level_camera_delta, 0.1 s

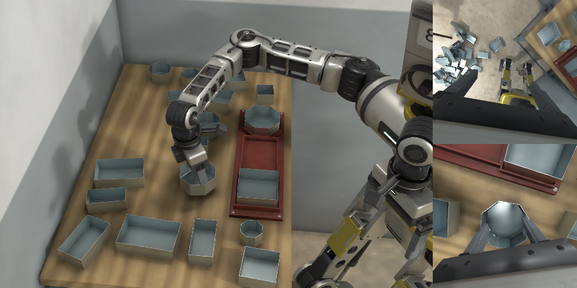R -42 1008 979, 16 99 6, 40 -1 -92, 69. L 315 762 607, 0 100 0, -42 0 91, 110. Base. Camera 1065, 0 68 73, 100 -1 0

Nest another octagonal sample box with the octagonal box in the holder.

R512469515500501500511 L500500500 B500500500
